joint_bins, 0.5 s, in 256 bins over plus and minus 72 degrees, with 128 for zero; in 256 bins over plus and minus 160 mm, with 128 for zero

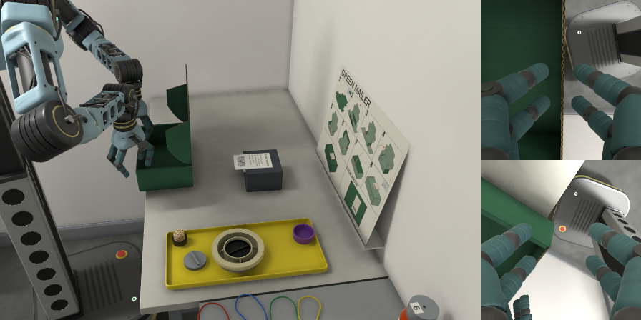R joints -13 61 -42 135 30 -74 -139, 223 -202 915, 2 8 -100, -95 -32 -5, 52, tips 19 -34 131, 19 34 132, -19 34 132, -19 -34 131. L joints 28 20 -80 102 38 -76 60, 268 -42 887, -7 -23 -97, -96 28 0, 22, tips 18 19 131, 19 -19 131, -19 -19 131, -19 19 131. Torso joints 880. Base. Camera 115 -1198 1615, 33 74 -59, 91 -41 -1

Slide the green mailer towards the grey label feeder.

117 126 139 130 124 126 164 119 128 128 128 128 128 128 128 128 128 128 128 128 126 125 123 112 126 142 123 37 128 123 128 128 132 128 128 132 128 128 124 128 128 128 128 128
